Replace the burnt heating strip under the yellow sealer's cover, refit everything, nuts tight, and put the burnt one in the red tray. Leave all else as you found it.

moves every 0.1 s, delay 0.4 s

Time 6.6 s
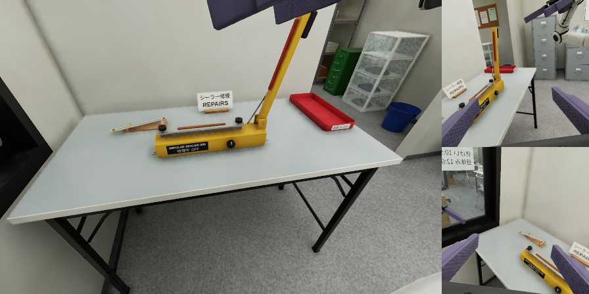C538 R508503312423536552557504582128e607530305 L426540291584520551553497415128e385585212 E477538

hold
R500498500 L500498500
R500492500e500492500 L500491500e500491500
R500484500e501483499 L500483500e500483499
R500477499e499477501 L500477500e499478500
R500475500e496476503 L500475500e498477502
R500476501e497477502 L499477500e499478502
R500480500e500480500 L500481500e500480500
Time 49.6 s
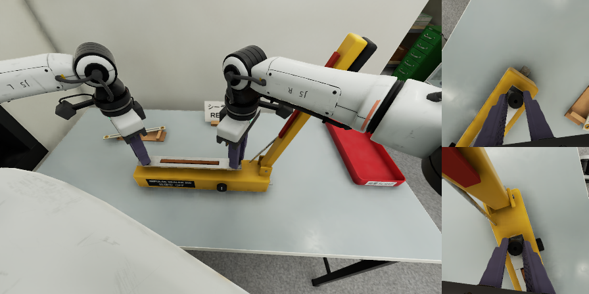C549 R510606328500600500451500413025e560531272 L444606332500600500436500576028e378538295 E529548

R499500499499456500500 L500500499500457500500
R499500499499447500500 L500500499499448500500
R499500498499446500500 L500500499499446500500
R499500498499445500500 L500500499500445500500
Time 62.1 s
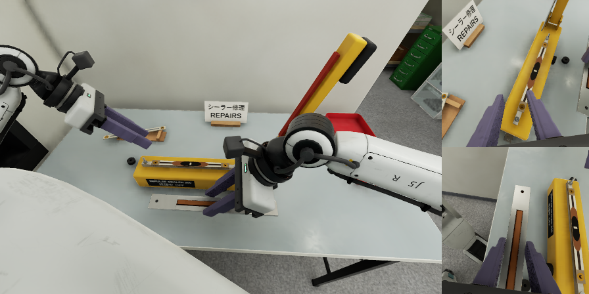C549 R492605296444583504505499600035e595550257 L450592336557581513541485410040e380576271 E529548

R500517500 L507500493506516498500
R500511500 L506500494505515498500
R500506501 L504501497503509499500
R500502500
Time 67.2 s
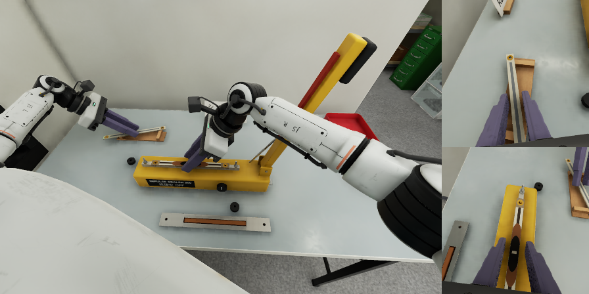C549 R474610330444583503505499600035e560552271 L420624378562577516524500403016e387570293 E529548

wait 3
R500495500
R500488500
R501479499
R502474495499501500500
R507478482499504500500
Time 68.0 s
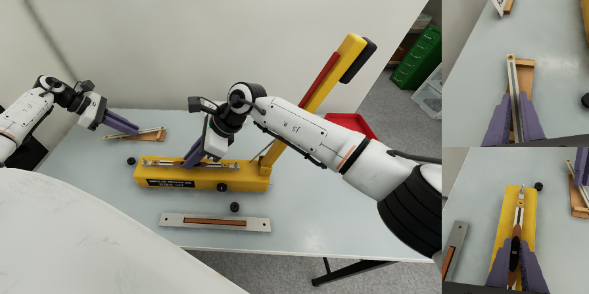C549 R474610330444583503505499600016e560552271 L420624378562577516524500403016e387570293 E529548

R514485468500508500500 L500498500
R519491458500511501500 L501488500
R520494453499512501500 L503477498
R522496454499512500500 L514473489e490497487
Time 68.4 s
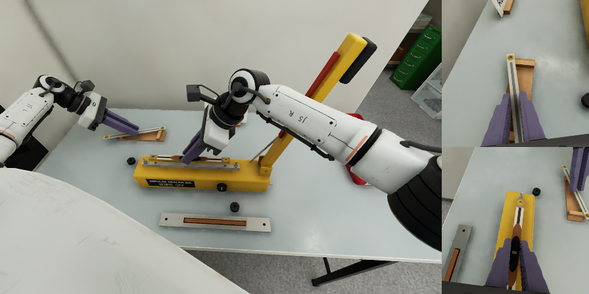C549 R475602330444583503505500600016e562547271 L420624378562577516524500403016e387570293 E529548

R526497456499512500500 L527473479e489503479
R533497462499514500500 L535475472e491506477
R540498468499515500500 L538475469e494508479
R545500476499516500500 L539476469
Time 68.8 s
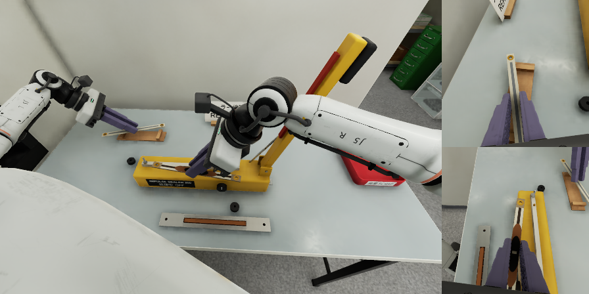C549 R482596313445582513521499598016e583544265 L421619378562577516524500403016e385568293 E529548

R549501483499517500500 L539477469
R552502490499517500500 L540480468500502499500
R554502494499516499500 L541484467500504499500
R555502496500516499500e526497454 L542490466499508499500
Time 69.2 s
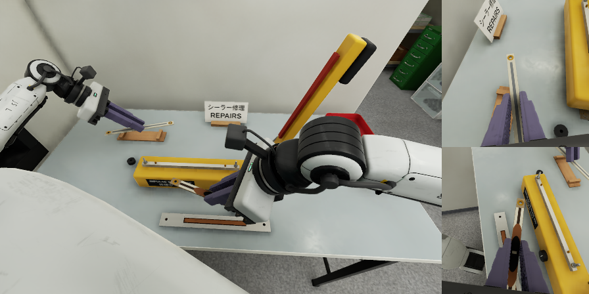C549 R496595296448582524541499591016e601540253 L434608367562577516525501403016e381570283 E529548

R554502497500516500500e524496451 L542496464499512499500
R554503498500516500500e519498451 L543499464500513500500
R554503499499516499500e514499455 L542500465500513500500
R554503503499517499500e510497460 L537501468500512499500
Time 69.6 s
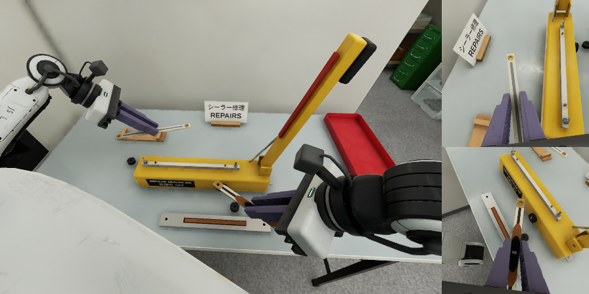C549 R519596291456582535563500578016e616540235 L452599353562577515523501403016e380572279 E529548

R554504507500518500500 L530505474499510499500
R552503514500518500500 L518509485
R550504519500517499500 L507514494500502500500
R547506525500514499500 L502517499
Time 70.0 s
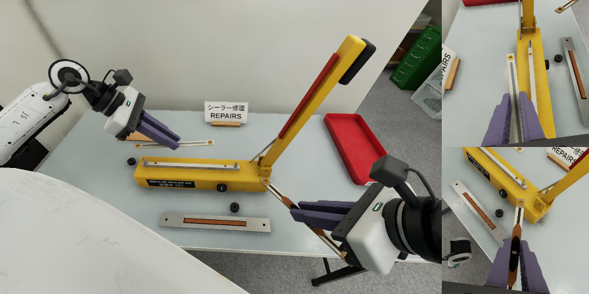C549 R543597290466582545580500560016e625539213 L470599338563577503505501400016e381571282 E529548

R544507530500512500500 L500517500
R540507535500511500500e499501513 L500511501
R537506539501511499500e497500522
R533506542501511499500e496502526
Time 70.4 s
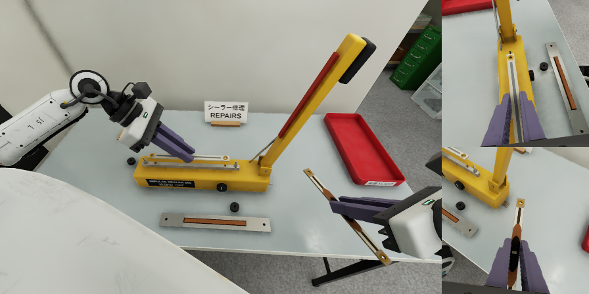C549 R565598295479583552593501537016e627539202 L479602330564577497495500400016e382570284 E529548

R530507544500510499500e494505530
R529507545500510499500e492505532
R528507545501510500500e490503533
R528507545501510500500
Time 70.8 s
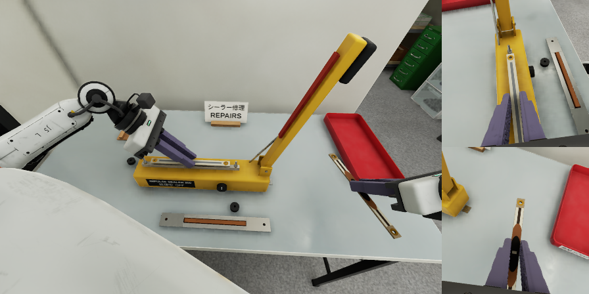C549 R584601310488583555598501520016e626540207 L479607330564577497495500400016e382572283 E529548

R528507545501510499500
R528507545501510499500
R527506544501510499500
R524505539501509499500
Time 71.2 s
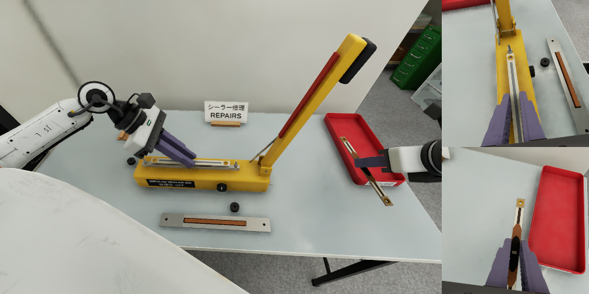C549 R597605329496583556600501505016e623542221 L479607330564577497495500400016e382572283 E529548

R520505532501507499500
R512503519
R503500507500501500500
hold
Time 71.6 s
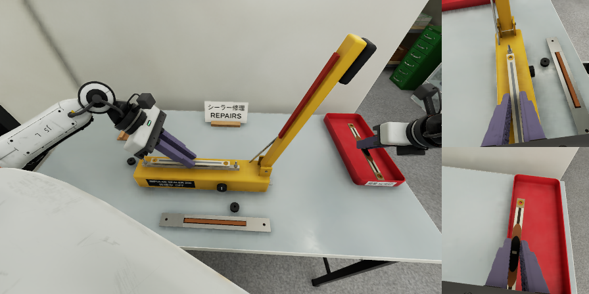C549 R610608349505583556600501490016e615545237 L479607330564577497495500400016e382572283 E529548

hold
hold
hold
R505509501500503500500
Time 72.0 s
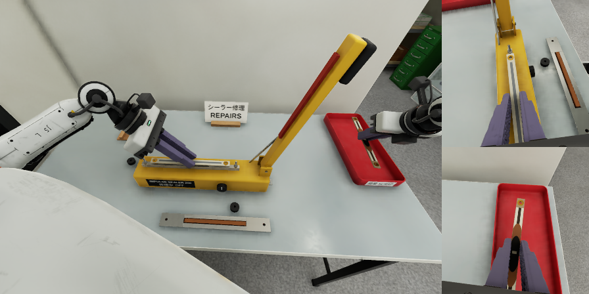C549 R615610357509583555599500484016e608546245 L479607330564577497495500400016e382572283 E529548

R510519501500506500500
R509527501501505499500
R506528501501504499500
R503526500
